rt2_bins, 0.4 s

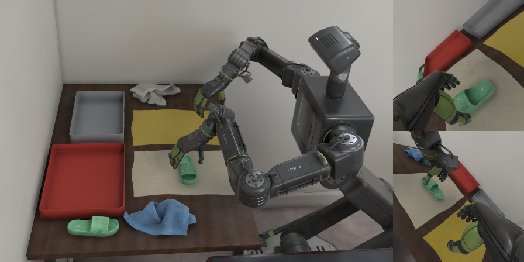R 397 -199 932, 1 0 -100, 94 35 1, 64, tips 15 10 124, 21 89 126, 4 90 125, -12 88 122, -28 90 109. L 503 8 860, -1 0 -100, -100 0 1, 76, tips 15 -1 124, 21 -93 126, 4 -92 126, -13 -93 121, -27 -93 108. Base. Camera 684 1392 1935, -12 -82 -56, -99 11 6

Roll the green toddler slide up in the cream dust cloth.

0 125 148 118 128 128 130 120 128 124 128 128 129 128 128 128 128 128 125 128 128 124 128 113 141 140 128 128 112 78 128 124 128 128 132 128 128 133 128 128 132 128 128 132 129 128 128 128
